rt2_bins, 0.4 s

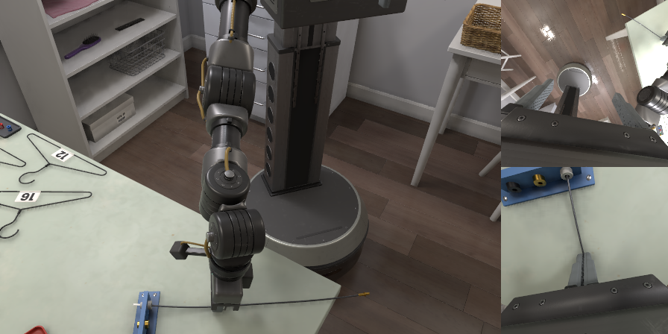R 673 -487 14, -4 -18 -98, -98 22 0, 2. L 454 -55 456, 0 0 -100, 0 -100 0, 110. Camera 1094 -552 748, -70 21 -68, 29 96 0

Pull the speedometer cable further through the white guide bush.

0 124 111 131 128 128 126 255 128 128 128 128 128 128 0
